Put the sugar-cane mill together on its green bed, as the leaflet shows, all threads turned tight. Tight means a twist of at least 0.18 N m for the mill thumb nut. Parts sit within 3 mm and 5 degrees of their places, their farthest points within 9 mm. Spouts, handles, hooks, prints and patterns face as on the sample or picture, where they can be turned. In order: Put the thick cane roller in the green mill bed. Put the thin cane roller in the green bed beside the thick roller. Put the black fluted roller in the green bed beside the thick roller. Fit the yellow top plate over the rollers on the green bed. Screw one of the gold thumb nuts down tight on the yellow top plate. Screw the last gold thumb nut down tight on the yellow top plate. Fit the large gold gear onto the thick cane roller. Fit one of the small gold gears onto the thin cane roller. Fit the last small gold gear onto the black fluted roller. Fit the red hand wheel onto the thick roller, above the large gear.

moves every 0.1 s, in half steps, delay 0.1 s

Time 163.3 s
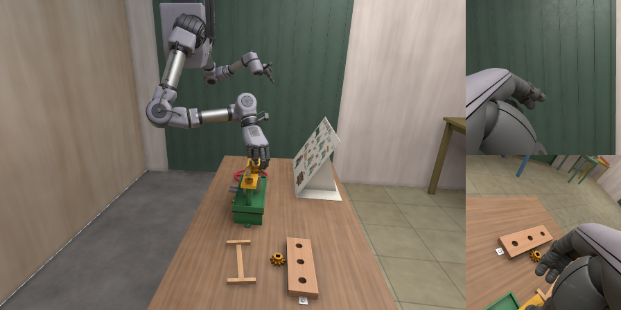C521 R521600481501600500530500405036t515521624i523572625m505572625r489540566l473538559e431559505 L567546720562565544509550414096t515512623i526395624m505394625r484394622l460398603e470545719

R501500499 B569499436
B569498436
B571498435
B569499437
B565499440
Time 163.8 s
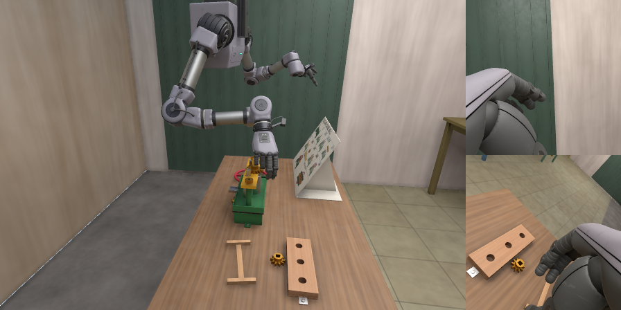C521 R526600464500600500508500400036t515521624i523572625m505572625r489540566l473538559e446558507 L623546688570565530490550414096t515512623i526395624m505394625r484394622l460398603e536545706

B563499442
B558499446
B553500451
B546500458
B540500464
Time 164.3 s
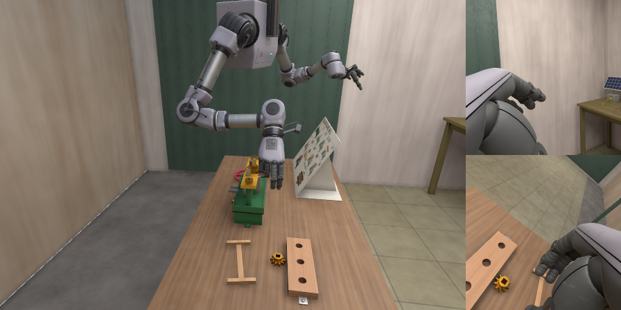C521 R530600446500600500486500401036t515521624i523572625m505572625r489540566l473538559e459558506 L673546643575565514472550418096t515512623i526395624m505394625r484394622l460398603e589545681

B532500470
B524501478
B516501485
B508500493
hold
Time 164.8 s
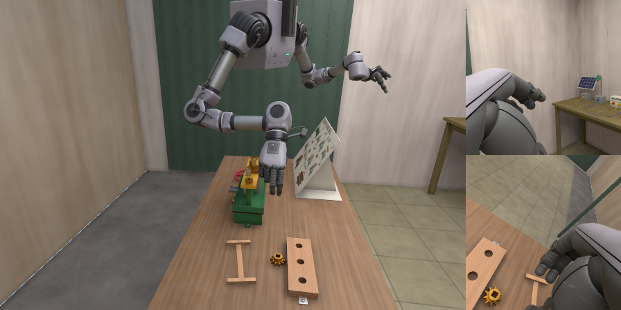C521 R529600437500600500474500403036t515521624i523572625m505572625r489540566l473538559e465559505 L695546615576565505462550422096t515512623i526395624m505394625r484394622l460398603e613545666

hold
hold
hold
hold
R500520492
